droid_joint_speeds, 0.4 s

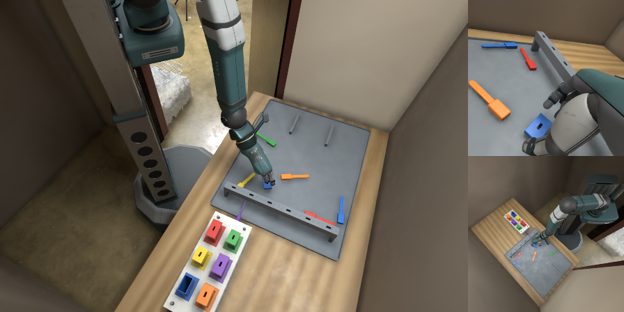R joints 69 62 111 -34 30, 281 -491 53, 33 -2 -94, -5 -100 0, 35, tips 15 13 124, 15 81 126, 6 43 75. Torso joints 780. Base. Camera 6 -902 828, 20 55 -81, 94 -35 0

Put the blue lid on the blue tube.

[0.02, 0.14, 0.13, -0.55, 0.67, 0.64, 0.000, 0.000, 0.000, 0.000, 0.000, 0.000, 0.000, 0.000, 0.000, 0.000, 0.000, 0.000, 0.000]
